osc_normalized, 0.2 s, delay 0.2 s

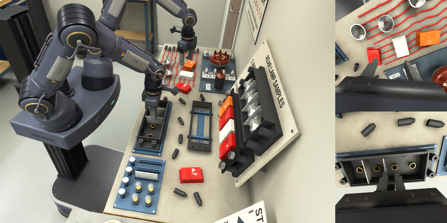R 405 11 85, -2 0 -100, 16 -99 0, 16. L 435 415 133, 0 0 -100, 34 94 0, 68. Base. Camera 681 -679 773, -22 71 -67, 95 31 2

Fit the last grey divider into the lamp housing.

[0.075, -0.294, 0.004, -0.008, -0.011, 0.001, 0.70, 0.000, 0.000, 0.000, 0.000, 0.000, 0.000, -0.23, 0.000, 0.000, 0.000]
